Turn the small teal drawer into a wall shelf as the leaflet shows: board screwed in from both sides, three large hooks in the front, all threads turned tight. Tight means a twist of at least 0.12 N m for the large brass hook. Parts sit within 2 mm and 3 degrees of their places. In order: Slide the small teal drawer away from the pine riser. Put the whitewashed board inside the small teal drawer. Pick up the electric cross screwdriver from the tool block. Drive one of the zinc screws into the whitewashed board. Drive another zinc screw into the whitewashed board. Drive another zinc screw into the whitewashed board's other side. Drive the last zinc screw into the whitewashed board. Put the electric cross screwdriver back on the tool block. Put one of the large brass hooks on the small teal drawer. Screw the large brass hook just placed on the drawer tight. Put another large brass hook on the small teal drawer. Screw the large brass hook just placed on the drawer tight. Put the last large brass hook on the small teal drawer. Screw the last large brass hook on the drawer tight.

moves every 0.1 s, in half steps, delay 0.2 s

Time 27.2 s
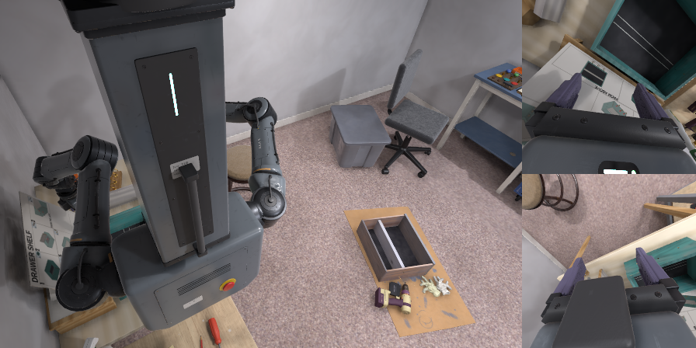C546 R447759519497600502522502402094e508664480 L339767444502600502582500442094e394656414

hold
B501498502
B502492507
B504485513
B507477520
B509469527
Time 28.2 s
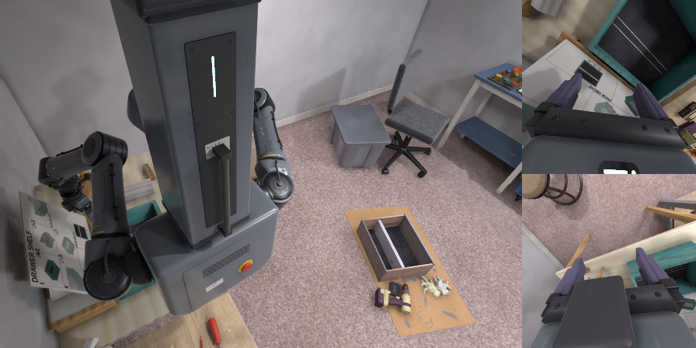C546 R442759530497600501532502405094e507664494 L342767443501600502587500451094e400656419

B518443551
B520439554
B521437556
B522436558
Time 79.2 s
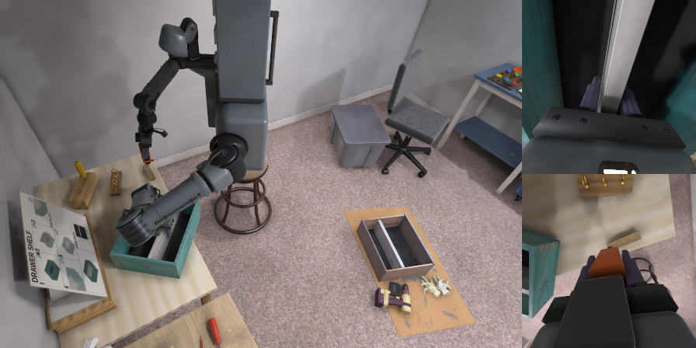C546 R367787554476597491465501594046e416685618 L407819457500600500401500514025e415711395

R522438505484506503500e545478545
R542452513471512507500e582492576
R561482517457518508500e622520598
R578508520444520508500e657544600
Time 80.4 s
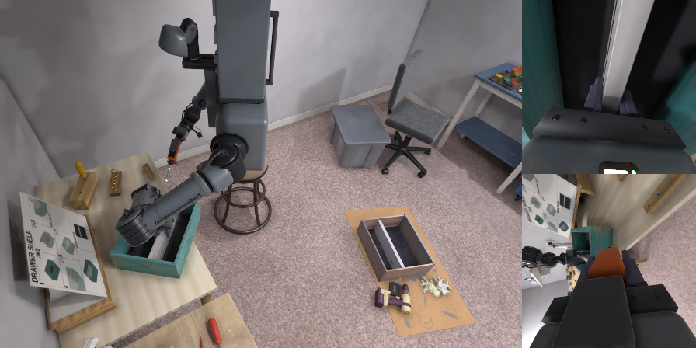C546 R405790560457544421492585552046e464698645 L407819457500600500401500514024e415711395

R545562472451500492500e450628441
R539554463457498493500e482628436
R528546453462498494500e517618439
R517530455474498495500e525582457
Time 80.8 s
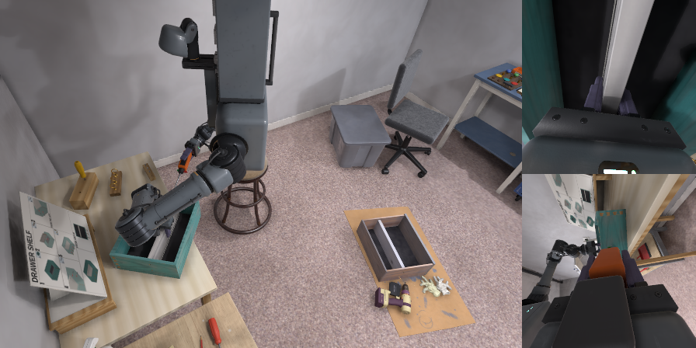C546 R415803556458516411497598519046e454717637 L407819457500600500401500514024e415711395

R505512468e514536480
R495500485e503508495
R497500495
hold
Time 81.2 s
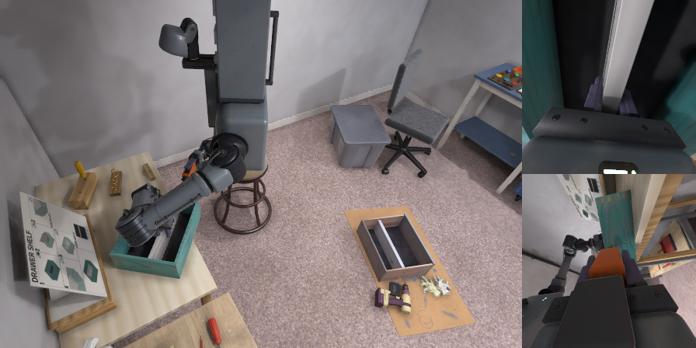C546 R419810547460500408500600500046e457735628 L407819457500600500401500514024e415710395

hold
hold
R500498500498500498500
hold
hold
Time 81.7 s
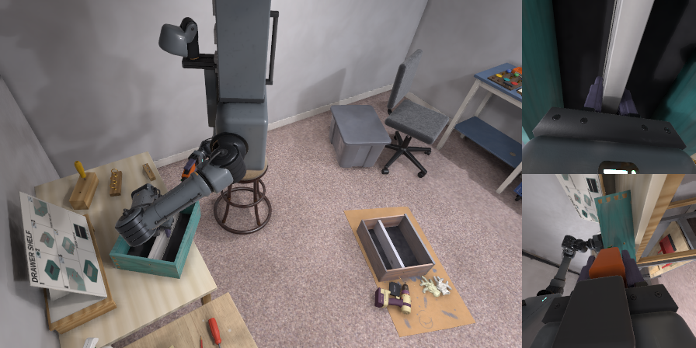C546 R419810547460500408500600500046e457735628 L407819457500600500401500514024e415710395

hold
R497498497500500502500
R498498492
R497498488
R497498488
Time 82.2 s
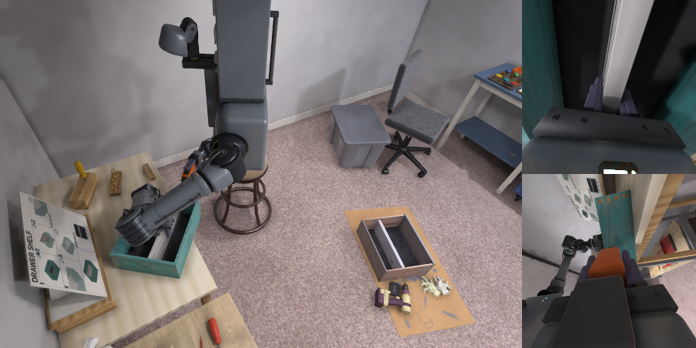C546 R419810546460500408500600500046e457735628 L407819457500600500401500514024e415710395

R497498486
R498498484500500502500
R498498484
R497498476
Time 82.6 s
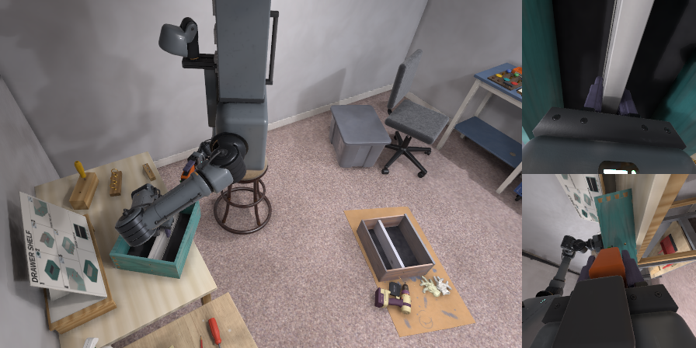C546 R418810544460500408499600501046e456736627 L407819457500600500401500514024e415710394

R494496473
R495494470
R493492469
R490496465
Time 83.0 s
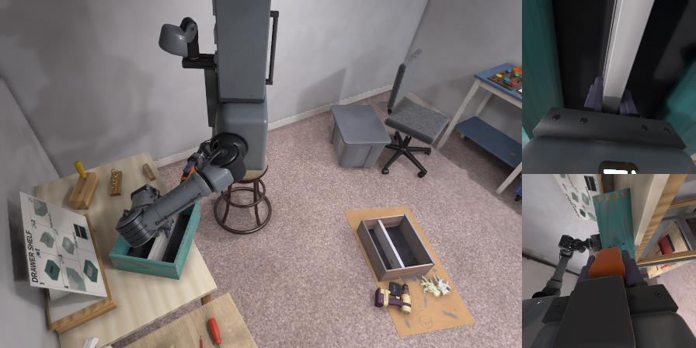C546 R419810542461501408499600501046e456735627 L407819456500600500401500514024e416710394

R492500463
R489496461
R489496459
R497500458
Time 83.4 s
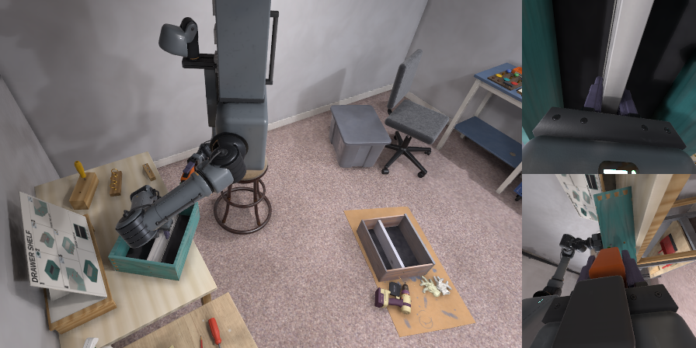C546 R418810541460499408499600500046e456736626 L407819455500600500401500514024e416710393

R498494462
R490490465
hold
R495498466
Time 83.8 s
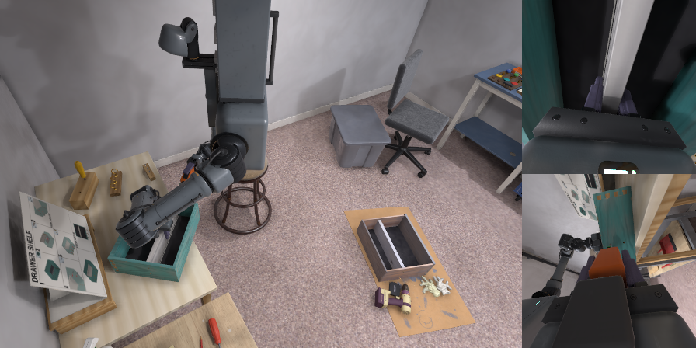C546 R418810539461500408499600500046e455736626 L407819455500600500401500514024e416710393

hold
hold
R493500467
hold
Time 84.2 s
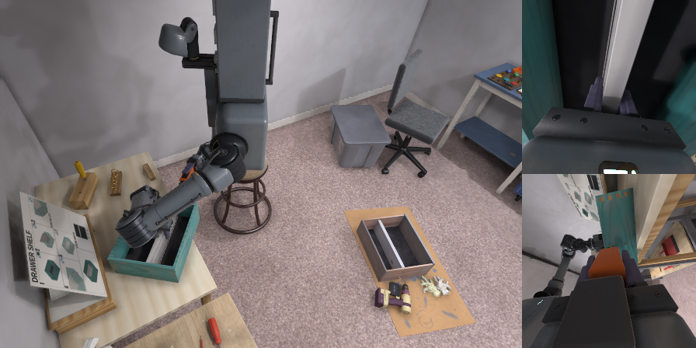C546 R418810539460498408498600499046e456737625 L407819455500600499401500514024e416710393

hold
R492498465
hold
hold
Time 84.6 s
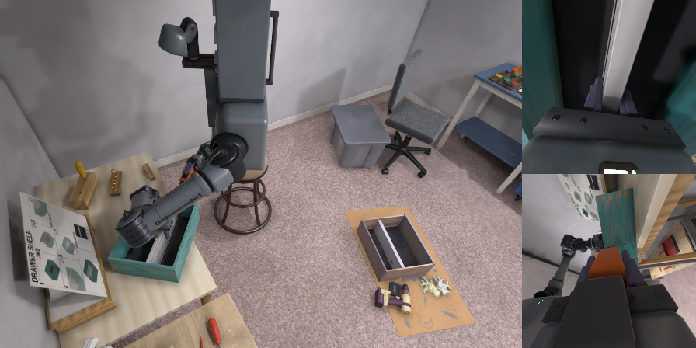C546 R418810539460498408498600499046e455738625 L407819455500600499401500514024e416710393

hold
hold
R494500464
hold
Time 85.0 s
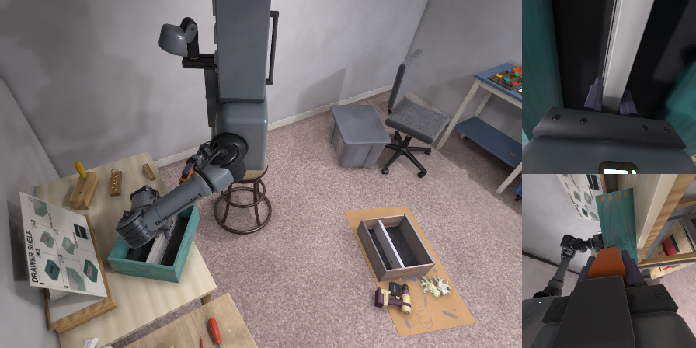C546 R418810539460499408498600499046e455737625 L407819455500600500401500514024e416710393

hold
hold
R492498465 L504498520
hold
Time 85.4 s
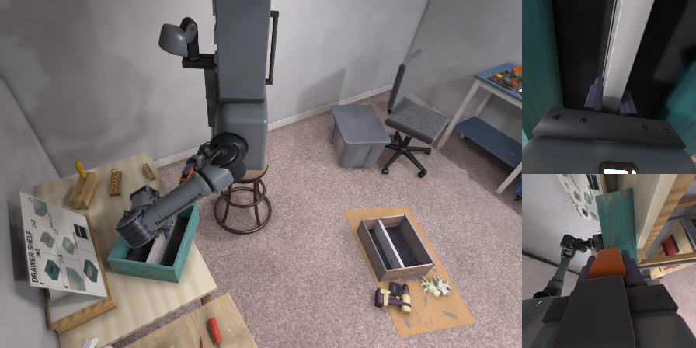C546 R418810538460499408498600499046e455738625 L407819455500600500401500514024e416710393

hold
hold
R494498464
hold
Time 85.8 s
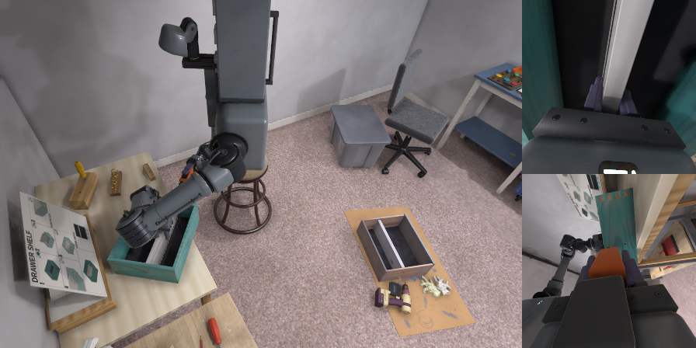C546 R418810538460499408499600499046e455737625 L407819455500600499401500514024e416710393

hold
R492498465
hold
hold
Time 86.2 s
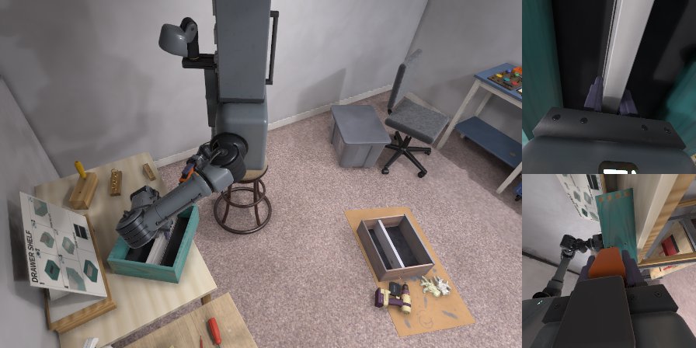C546 R418810538460499408499600499046e455737625 L407819455500600500401500514024e416710393

hold
R492498465
hold
hold
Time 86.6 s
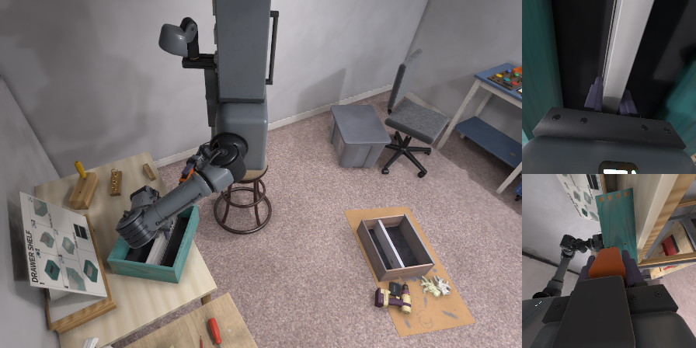C546 R418810538460499408499600499046e455737625 L407819455500600500401500514024e416710393

hold
R494500464
hold
hold
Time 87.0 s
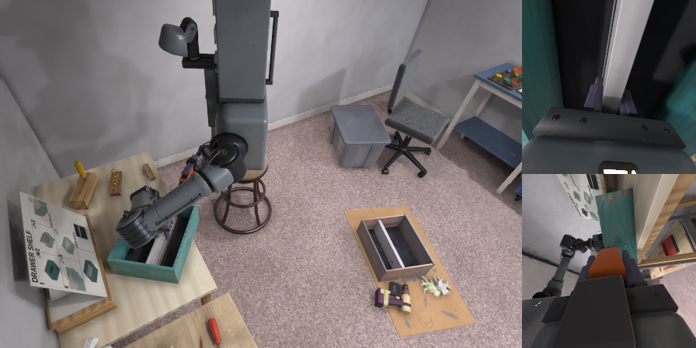C546 R418810538460499408498600499046e455737625 L407819455500600500401500514024e416710393

hold
R493498467
hold
hold
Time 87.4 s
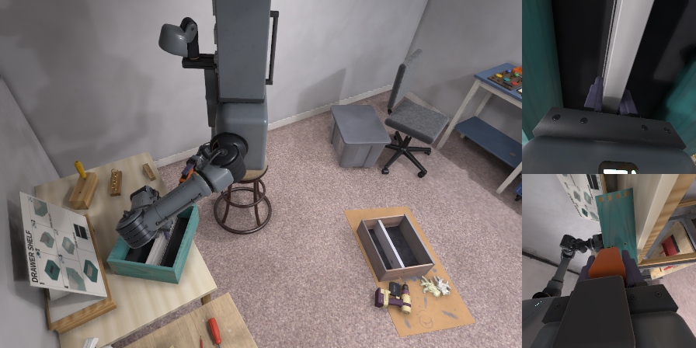C546 R418810537460499408499600499046e455738625 L407819454500600500401500514024e416710393

hold
hold
hold
hold
